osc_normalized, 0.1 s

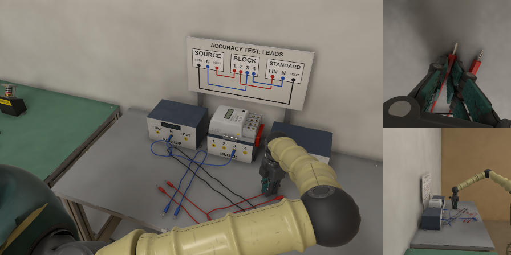R 719 -499 20, 0 0 -100, -68 -74 0, 11. Base. Camera -144 -604 975, 71 35 -61, 42 -91 -4

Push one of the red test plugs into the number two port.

[-0.002, 0.010, 0.061, 0.001, 0.000, 0.007, 1.00, 0.000, 0.000, 0.000]
